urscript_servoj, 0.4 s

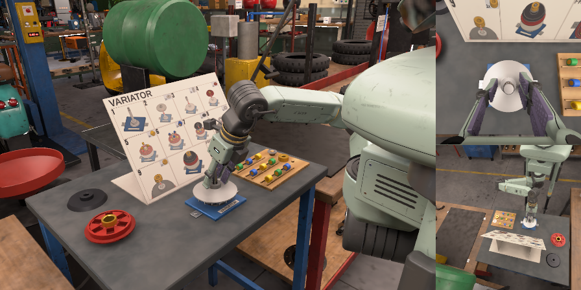R joints 59 98 -62 136 -87 95 68, 618 68 77, 42 7 -91, 17 -99 0, 42. Torso joints 567. Camera 11 487 500, 74 -53 -41, -59 -81 -3
servoj([1.0346, 1.7089, -1.0743, 2.3697, -1.5247, 1.6498, 1.1862])
rq_move(167)
set_torso([0.567])

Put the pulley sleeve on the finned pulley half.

servoj([1.0250, 1.7823, -0.9361, 2.2664, -1.4023, 1.7055, 1.1188])
